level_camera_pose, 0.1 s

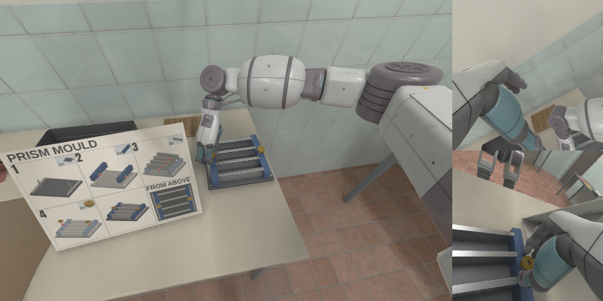R -54 499 416, -2 100 0, -35 -1 -94, 34, tips 21 31 153, 30 85 154, 6 85 155. L -36 -13 463, 0 100 0, 20 0 -98, 119, tips 22 14 152, 30 -130 154, 6 -130 154. Base. Head -11 49. Camera 575, 0 75 66, 100 0 0
R486625354498600500465499406034t500500500i500500500m500500500 L491497366500600500520500402119t500500500i500500500m500500500 B500500500 E500500

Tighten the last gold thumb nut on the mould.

R486625354500600500502500400034
